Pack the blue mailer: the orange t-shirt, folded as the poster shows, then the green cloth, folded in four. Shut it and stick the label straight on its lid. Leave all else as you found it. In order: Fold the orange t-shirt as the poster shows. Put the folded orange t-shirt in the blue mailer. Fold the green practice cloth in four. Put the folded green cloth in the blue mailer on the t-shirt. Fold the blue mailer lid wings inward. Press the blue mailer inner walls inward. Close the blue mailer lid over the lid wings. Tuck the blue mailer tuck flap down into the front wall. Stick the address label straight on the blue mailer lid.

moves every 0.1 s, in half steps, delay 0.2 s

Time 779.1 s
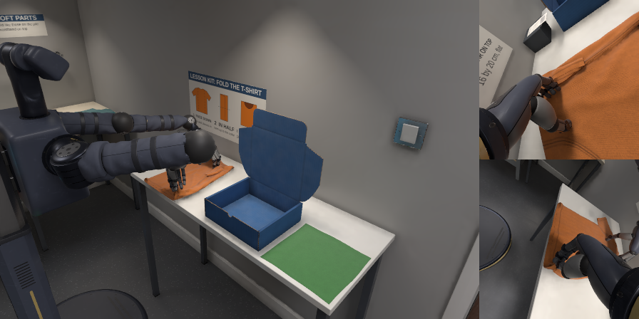C527 R438674528510598481451522585000t513549620i521552624m504558625r487551621l473552610e474591452 L465682598501600500411501546072t515497624i521410625m503410625r487414622l472411609e379620571

R495518507
R498514504500500500500 Lt501500500i500499500m500497500r500501500l500498499
Lt501491500i501506501m500503500r500503500l500502500
Lt501479500i500512501m500507500
Lt502469497i500518500m500510499r500502500
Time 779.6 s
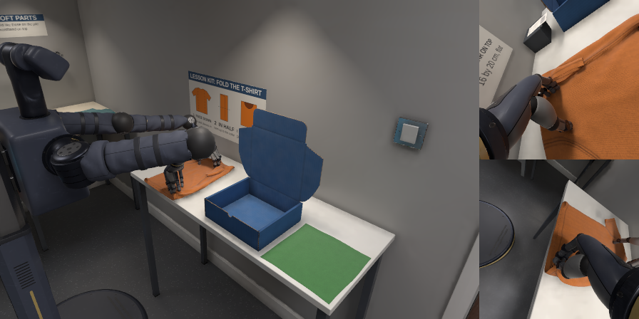C527 R436679530512597479450525583000t513549620i521552624m504558625r487551621l473552610e474593456 L465682597500600500411501546077t515498625i520406625m504407625r487411622l473410609e378621572

Lt501477497i500513499r500503500l500502500
Li500511498m500509499r500509500l500509500
Lt500498499i500509499m500510500r500514500l500514500
Lt499503501i500506500r500513500
Lt499505502m500505501r500509500l500508500
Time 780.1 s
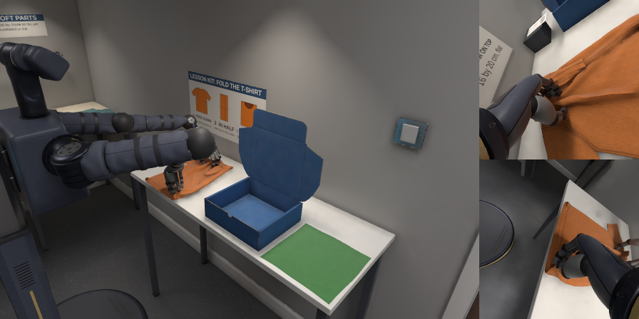C527 R436679530512597479450525583000t513549620i521552624m504558625r487551621l473552610e474593456 L465682597500600500411500546033t516469622i521424625m504420624r487418622l473418609e379621572

Lm500503500r500506500l500505500
Lt500503501m500502501l500504500
Lt500502500m500502500r500503500l500503500
Lt500502500r500502500l500502500
Ll500502500
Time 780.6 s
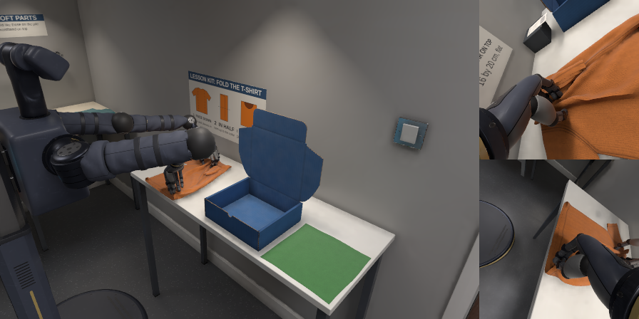C527 R436679530512597479450525583000t513549620i521552624m504558625r487551621l473552610e474593456 L465682597500600500411500546031t516474624i521428625m504427625r487432622l473430609e379621572

Lt500502500
R499500501
R494500505499500499500 Lt500503501m500500501r500499500l500498500
R490500509 Lt500505501i500498501m500498501r500494500l500494500
R488500511 Lt500508501i500494501m500494501r500489500l500489500
R488500511497500500500 Lt500505500i500497500m500497500r500493500l500493500
R490500509 L497506500t500510500i500491500m500491500r500491500l500491500
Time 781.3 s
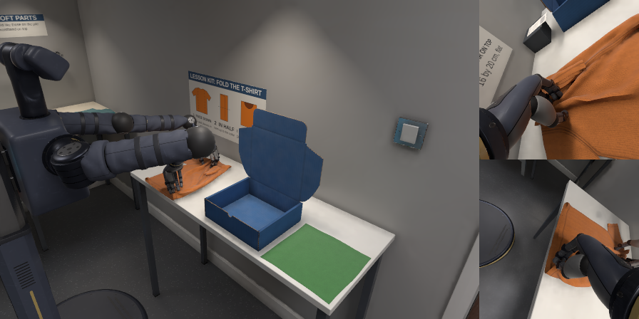C527 R435678531513597478450525583000t513549620i521552624m504558625r487551621l473552610e473592458 L465682597500600500411500546035t515478624i521428625m504427625r487430622l473428609e378621572

R491500511 Lt500505500i501496500m500496500r500499500l500498500
R492500510499500499500 L497506500t500512500i501488500m500489500r500493500l500493500
R493500507 Lt500507500i501493500m500494500r500498500l500498500
R493500507499500499500 Lt500512499i500488499m500488500r500492500l501495500
R494500508 L499506499t500508499r500495500l500496500e493500507
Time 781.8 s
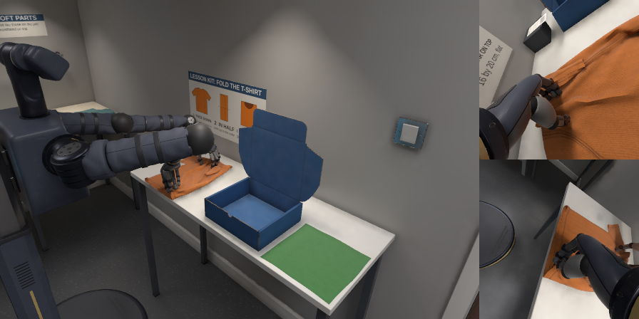C527 R432678534514596476450527582000t513549620i521552624m504558625r487551621l473552610e472592463 L464682597500600500411500546057t515489624i521418625m504418625r487419622l472417609e377622573

R495502507 Lt500510499i500489499m500488500r500492499l500495500e491500508
R496506504t506522488 Lt500509499i500491499m500490499r500494499l500496500
R496506504t505516492i499488495m500491497r500501500l500501500 Lt501508500i500492500m499490500r500494500l500496499
R497504503t503500500i499498499m500497499r500505500l500505500 L499504499t501508500i500496500m499491500r500494500l500494498
Rt502488504i500505501m500500499r500508500l500504499 Li500502501m499493500l500494498
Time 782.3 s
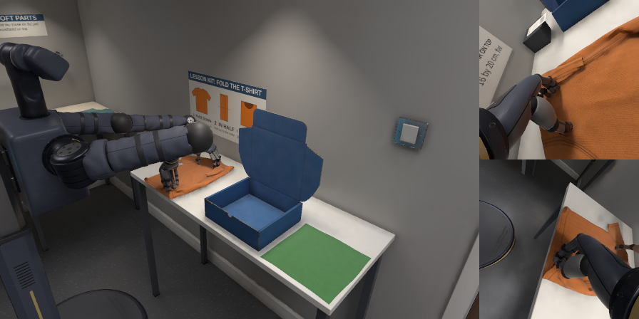C527 R430679535514596476450528582000t513549620i521552624m504558625r487551621l473552610e472592465 L464682597500600500411500546084t515503623i521403624m504405624r487410621l472410609e376622574

R499502501t502485504i500506501m501501500l500505500 L497504500t500503500i500504501m500495500
Rt502484504l500506500 Lt500494501i500505501m500501501r500503500l500501501
Rt501492501m500501500 Lt500485502i500507501m501506501
Rt500499500 Lt500477502i499511502m500508501
Rt500499500i500503500m500503500r500503500l500503500 Lt501476501i499511502m500508501
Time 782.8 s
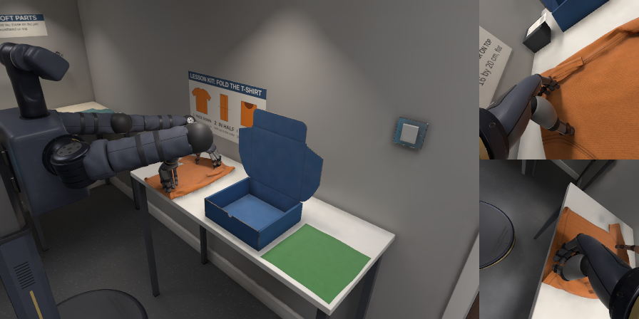C527 R430680536514596476450528582009t515534625i521558625m504559626r487559621l473560609e472593466 L464682597500600500411500546089t515506624i521403625m504400625r487406621l472405607e375622575

R500500503 Lt501485500i500507500m500506500r500502500l499500500
R498500504t500498500i500504500m500503500r500504500l500503500 Lt500496499i500503499r500504500l500501500
R498500504t500496500i500504500m500504500r500504500l500504500 Li500502499m500504500r500507500l500504501
R497500506t500498500m500502500l500503500 Lt500501499i500503499m500506500r500509500l500506500
R494500505t500495500i500505500m500505500r500505500l500505500 L497498500t500501499r500508500l499505499
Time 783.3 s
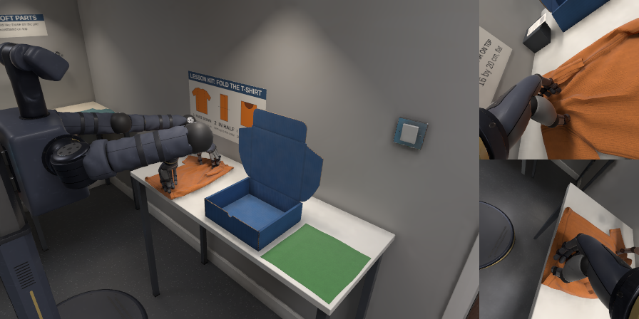C527 R429680536514596476450528582015t515532625i521562625m504562625r487562621l473564609e471593466 L464682597500600500411500546059t515485625i521414626m504409625r487411622l473411609e376622575

R493500507t500497500i500503500m500502500r500502500l500502500 L494490500t500501500i500503500m500505500r500506500l499504499
R492498510501502501500t500496500i500503500m500504500r500503500l500503500e498496507 L493482501i500503500m500503500r500505500l500503499
R490498509504502502500i499502500r500502500l500502500e497494508 L490478501
R488498511506502503500t500498500 L490480501499498499500t500502500i500499500m500499500r500498500l500498500
R485500513507502505500t500498500i500502500m500501500r500502500l500502500 L490482504499494499500t500503500m500499500r500495500l500495501
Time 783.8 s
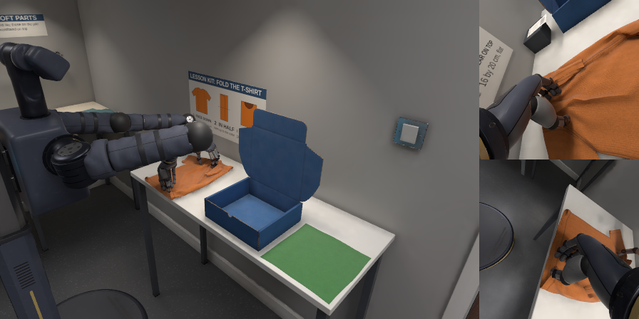C527 R428679538513596476451527583025t515527625i521567625m504567625r487567621l473569609e471592468 L463679597500600500411500546055t515487625i521418625m504416625r487422622l473420609e371622580

R485500516507502505500i500501500m500501500 L485482508500492497500t500510500i500491500m500493500r500487500l500488499
R484500518506502503500i500501500 L480482513499490496500t500504500i500497500m500499500r500494500l500495500
R484498518506502503500l500501500 L475484517497488494500t500504500i500496500m500497500r500495500
R485498516506502503500t500498500i500502500m500502500r500501500l500502500 L472484520499488496500t500498500i500502500m500503500r500502500
R489494515508506503500 L469482525497488497500t500495500i500502500m500501500l500501500
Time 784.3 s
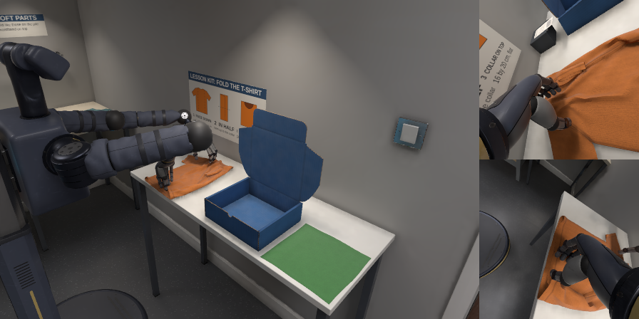C527 R423679542510598482451521585029t515525624i521569625m504569625r487570621l473571609e470594471 L459674599503600499408503540066t515494625i521413625m504413625r487412622l472410609e360624589

R491488514510510505500t500498500i500502500m500502500r500502500l500502500 L465482529497488497500t500498500m500502500l500502500
R491480514511512506500 L460484533499488496500t500496500i500502500r500504500l500503500
R492472515513512505500t500498500i500502500m500502500r500502500l500502500 L459486538497488494500t501486499i500508500m500505500r500506500l500505500
R494466514511512503500e500484492 L456486540497488494500t500496500i500505500m500505500r500505500l500504500
R496464514510512505500 L456486537497490497500t500499500i500504500m500505500r500503500
